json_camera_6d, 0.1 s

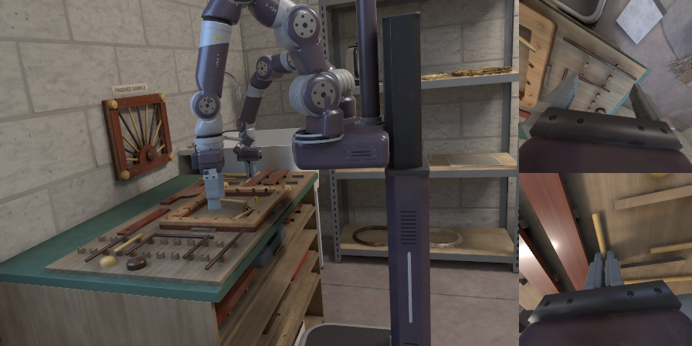R -33 15 1774, 10 97 22, -94 2 33, 8. L -102 61 1008, 10 97 22, 0 22 -97, 94. Base. Camera 435, -10 -97 -22
{"right": {"position": [-0.033, 0.015, 1.774], "rotation": [-0.318, 0.245, -0.916, -0.943, 0.022, 0.333], "gripper": 0.008}, "left": {"position": [-0.102, 0.061, 1.008], "rotation": [0.995, -0.092, -0.024, -0.002, 0.223, -0.975], "gripper": 0.094}, "base": [0.000, 0.000, 0.000]}

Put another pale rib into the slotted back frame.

{"right": {"position": [-0.036, -0.011, 1.766], "rotation": [-0.309, 0.244, -0.919, -0.945, 0.025, 0.325], "gripper": 0.000}, "left": {"position": [-0.102, 0.061, 1.008], "rotation": [0.995, -0.092, -0.024, -0.002, 0.224, -0.975], "gripper": 0.094}, "base": [0.000, 0.000, 0.000]}
